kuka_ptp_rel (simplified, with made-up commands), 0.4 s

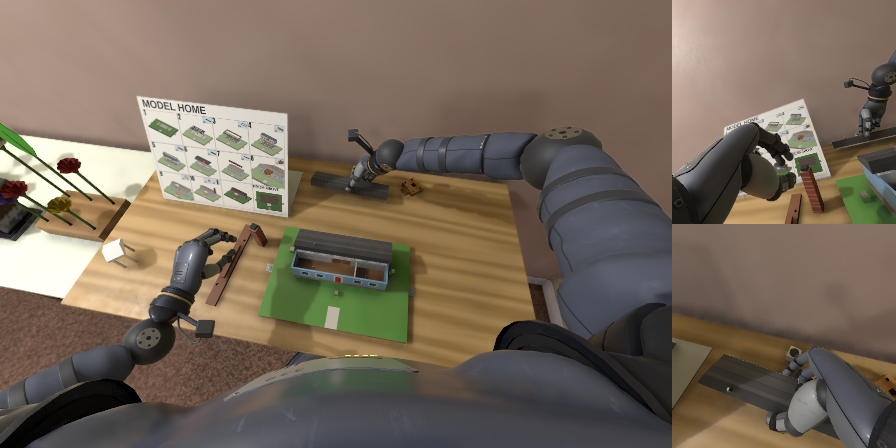R joints 74 30 -110 73 -119 33 -81, 636 -122 850, -6 52 -85, 88 -37 -29, 37, tips 14 11 124, 16 82 126, 6 44 63, -10 42 57, -22 41 51. L joints -19 66 -38 128 -76 -37 136, 398 202 952, 61 -42 -67, -74 0 -67, 15, tips 15 -32 125, 24 -62 126, 6 -62 126, -10 -40 66, -21 -39 59. Torso joints 784. Base. Camera 117 -8 1479, 51 -6 -86, -12 -99 0

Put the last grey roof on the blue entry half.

R: PTP_REL {A1 0.22, A2 0.65, A3 0.21, A4 1.60, A5 -1.67, A6 0.98, A7 2.27}
R: GRIP(21.6)
R: SET_ring({ring_x -0.1, ring_y 1.0, ring_z -1.1})
R: SET_little({little_x -0.5, little_y 1.3, little_z -1.0})
L: PTP_REL {A1 -0.08, A2 0.03, A3 -0.01, A4 0.06, A5 -0.10, A6 -0.09, A7 0.02}
L: GRIP(15.4)
